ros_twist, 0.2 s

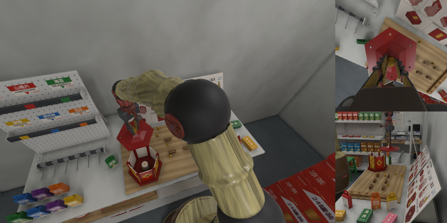R 529 318 286, 1 1 -100, 66 -75 0, 24. Camera 56 187 945, 66 -7 -75, -11 -99 0

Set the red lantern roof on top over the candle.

twist: {linear: {x: -0.259, y: -0.070, z: 0.004}, angular: {x: 0.00, y: 0.00, z: 0.00}}
gripper: {position: 0.015}
